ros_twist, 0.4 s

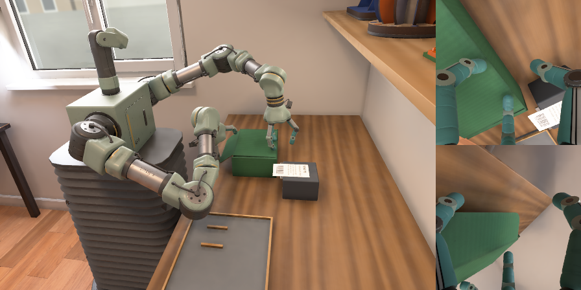R 367 128 82, 2 71 -70, -7 70 71, 129, tips 0 -73 147, 63 37 147, -63 36 147. L 603 98 99, 12 0 -99, 99 -2 12, 68, tips 0 42 146, 37 -21 146, -36 -21 146. Base. Camera 596 -934 622, -19 87 -46, 98 18 -7

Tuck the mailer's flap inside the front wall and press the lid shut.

right_twist: {linear: {x: -0.007, y: 0.005, z: -0.003}, angular: {x: -0.06, y: -0.05, z: 0.06}}
right_gripper: {position: 0.130}
right_thumb: {thumb_x: 0.000, thumb_y: 0.000, thumb_z: 0.000}
right_index: {index_x: 0.000, index_y: 0.000, index_z: 0.000}
right_middle: {middle_x: 0.000, middle_y: 0.000, middle_z: 0.000}
left_twist: {linear: {x: 0.002, y: 0.005, z: 0.000}, angular: {x: 0.00, y: 0.00, z: 0.00}}
left_gripper: {position: 0.068}
left_thumb: {thumb_x: 0.000, thumb_y: 0.000, thumb_z: 0.000}
left_index: {index_x: 0.000, index_y: 0.000, index_z: 0.000}
left_middle: {middle_x: 0.000, middle_y: 0.000, middle_z: 0.000}
cmd_vel: {linear: {x: 0.000, y: 0.000}, angular: {z: 0.000}}
